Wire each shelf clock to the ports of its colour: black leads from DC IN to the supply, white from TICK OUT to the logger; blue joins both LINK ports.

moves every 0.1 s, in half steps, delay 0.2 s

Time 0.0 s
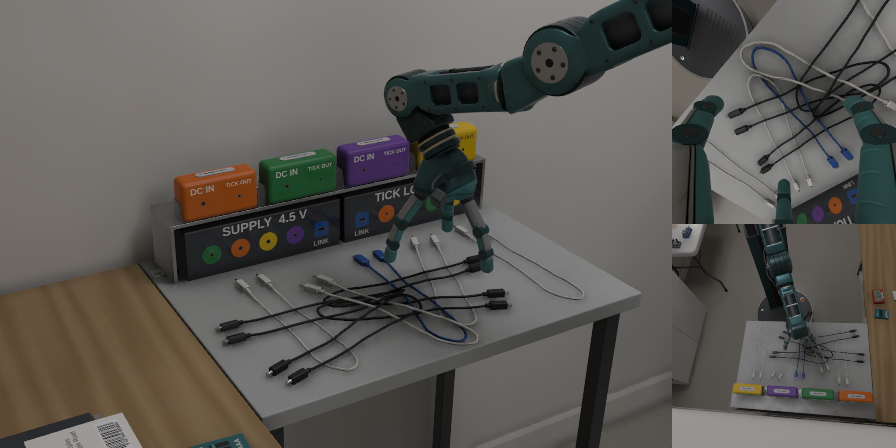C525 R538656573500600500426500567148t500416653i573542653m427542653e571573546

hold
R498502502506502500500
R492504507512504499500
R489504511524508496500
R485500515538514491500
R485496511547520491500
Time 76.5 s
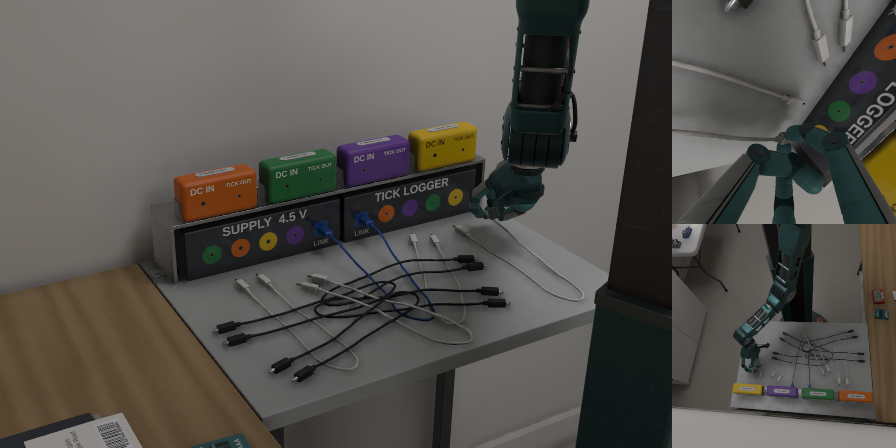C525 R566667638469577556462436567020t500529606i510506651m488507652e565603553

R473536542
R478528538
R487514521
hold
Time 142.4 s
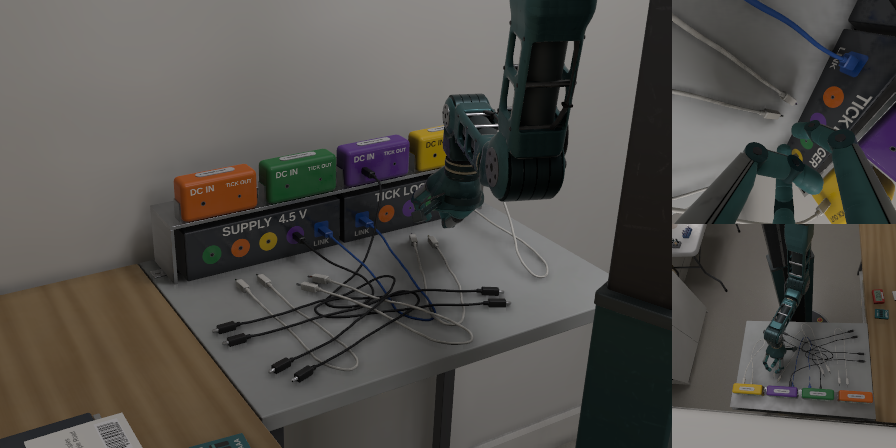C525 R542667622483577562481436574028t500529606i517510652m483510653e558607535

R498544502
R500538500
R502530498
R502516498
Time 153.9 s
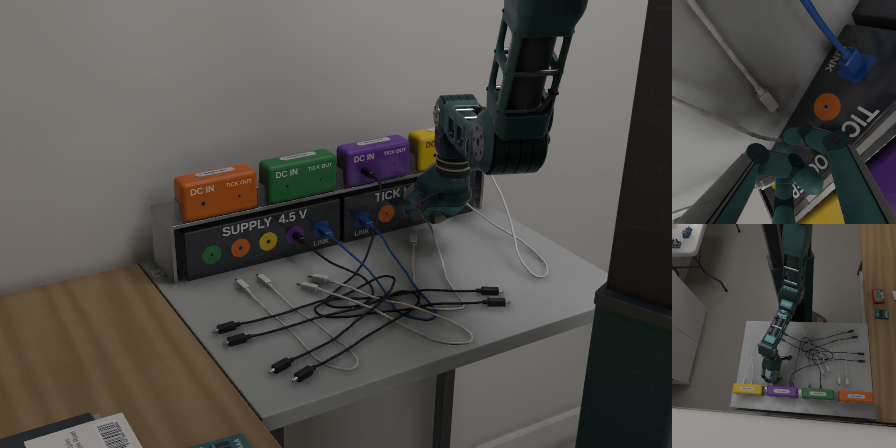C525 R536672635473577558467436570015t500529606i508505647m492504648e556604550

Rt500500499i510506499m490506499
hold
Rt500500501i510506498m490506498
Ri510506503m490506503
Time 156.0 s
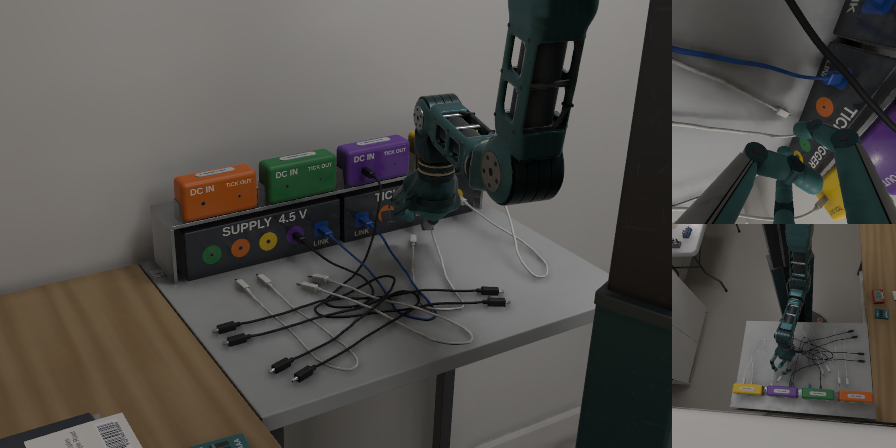C525 R533666619494577564491436576032t500529606i519511652m481511652e557607533

R500500500
hold
hold
hold
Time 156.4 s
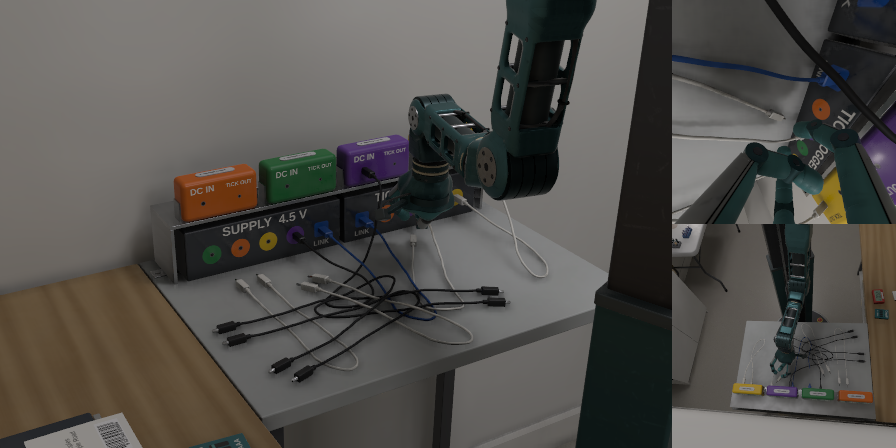C525 R532667621494577564493436577032t500529606i519511652m481511652e556607536

hold
hold
hold
R498514504502510500500
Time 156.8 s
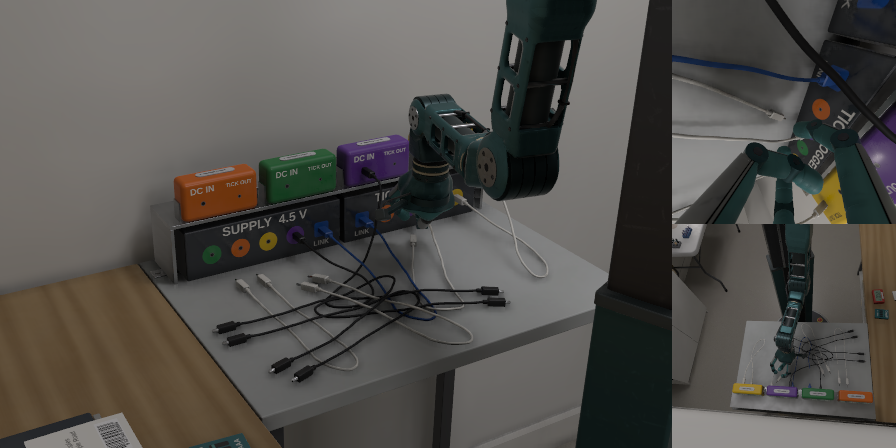C525 R532667621494577564493436577032t500529607i519511652m481511652e556607536

R495530510502520500500
R493544513500524498500
R493546513500520500500
R497542508500512500500
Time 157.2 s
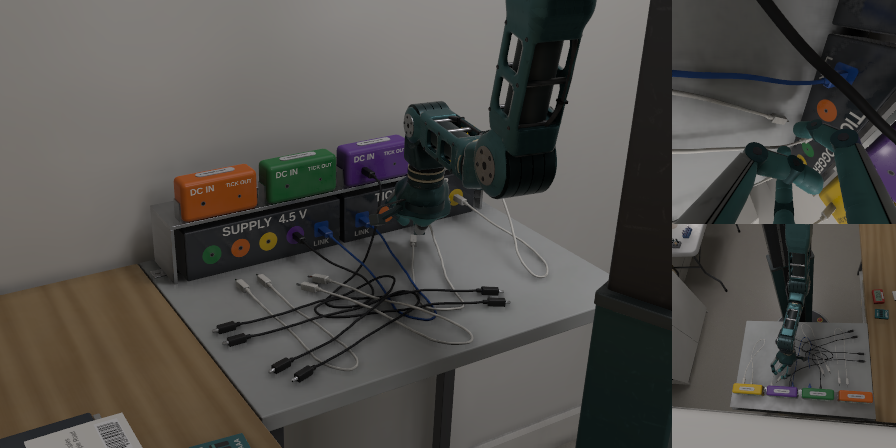C525 R532671623500576565499435576032t500529606i519511652m481511652e556607537

R500534502
R502520498
hold
hold
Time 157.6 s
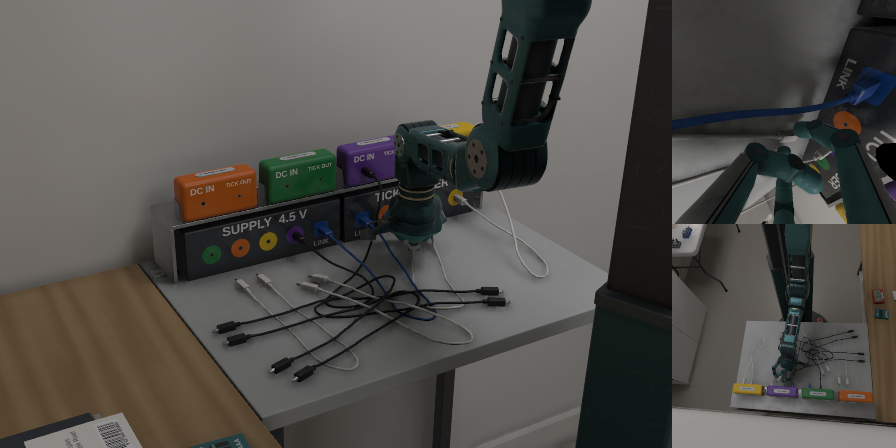C525 R531679624505576564505435576032t500529606i519511652m481511652e553606541

Ri491495500m509495500
Ri485491495m516491495
Ri484491494m516491494
Ri482490491m518490491
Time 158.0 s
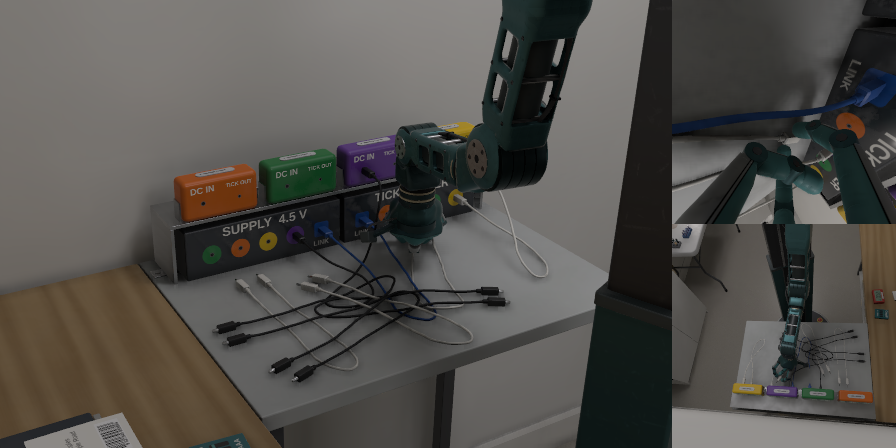C525 R532679624505576564505435576023t500529606i513508652m487508652e553606541

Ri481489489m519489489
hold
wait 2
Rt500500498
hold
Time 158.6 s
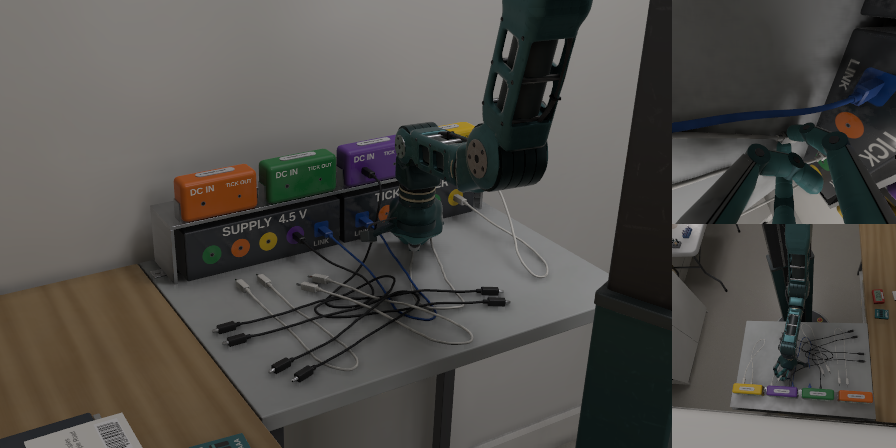C525 R532679624505576565505435576020t500529605i511507652m489506652e553606541

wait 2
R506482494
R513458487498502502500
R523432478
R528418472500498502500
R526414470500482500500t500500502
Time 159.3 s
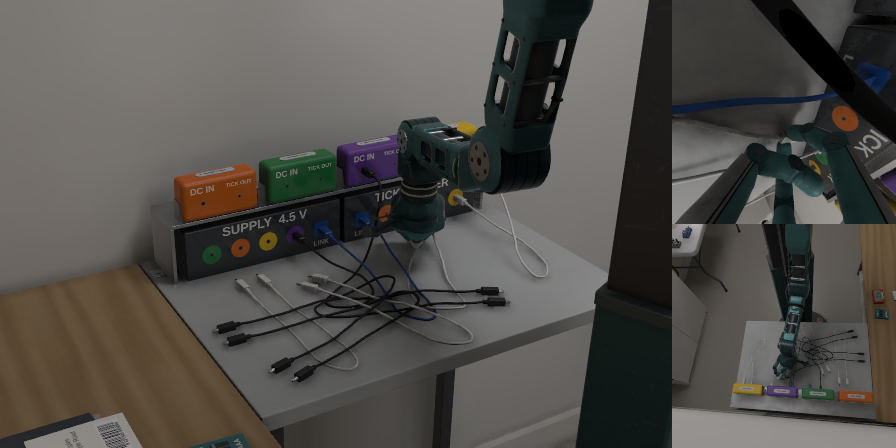C525 R533674622504577564506436577011t500529604i506503649m495503649e556607537

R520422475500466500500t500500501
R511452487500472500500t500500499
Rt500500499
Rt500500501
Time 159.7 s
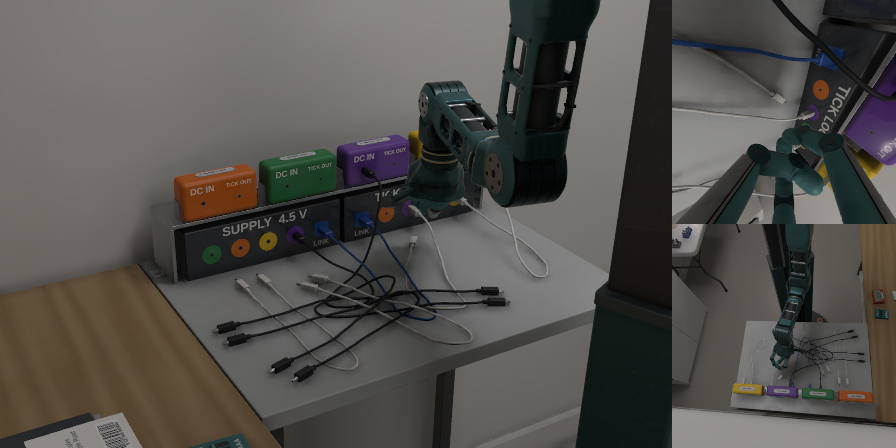C525 R537659617496577564497436577011t500529606i506503649m495503649e558607531

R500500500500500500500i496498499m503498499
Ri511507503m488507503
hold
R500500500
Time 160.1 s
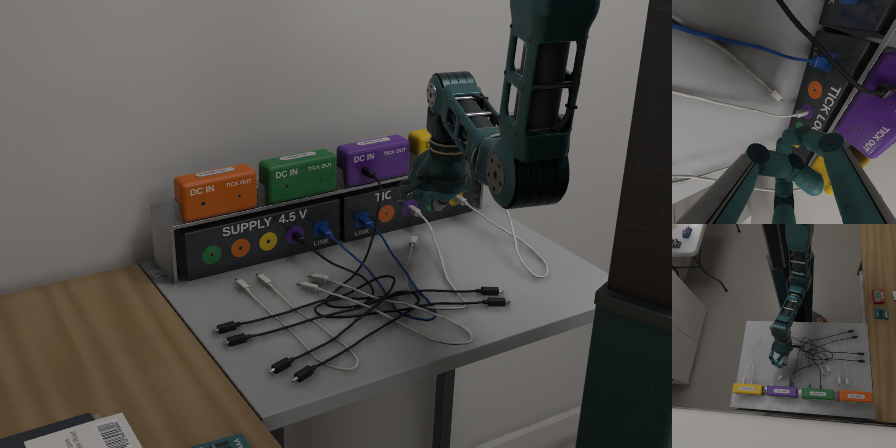C525 R538656616492577563493436577012t500529606i506504650m494503650e559607530

hold
hold
Rt500500499
hold
